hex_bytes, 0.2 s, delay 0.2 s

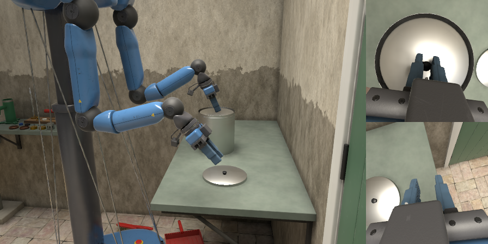R 104 413 982, 65 74 -17, -25 0 -97, 30. L 158 371 1500, 41 91 1, 0 0 -100, 17. Base. Camera 584, -1 28 96, 100 3 0

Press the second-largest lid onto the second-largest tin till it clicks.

800800800800800800AF47D3801872800800800FFF800800800
